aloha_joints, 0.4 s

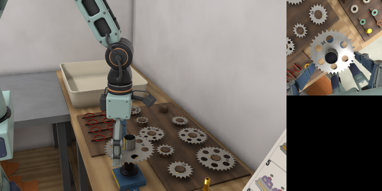R joints 16 22 -4 129 4 29 0, 376 -120 110, 0 1 -100, -39 -92 -1, 134. Torso joints 433. Base. Camera 171 -753 574, 36 84 -41, 93 -38 3
[0.273, 0.382, -0.075, 2.254, 0.073, 0.507, -0.001, 0.97, 0.433, 0.000, 0.000, 0.000]

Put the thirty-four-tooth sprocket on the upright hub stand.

[0.273, 0.385, -0.074, 2.256, 0.073, 0.499, -0.001, 1.00, 0.434, 0.000, 0.000, 0.000]
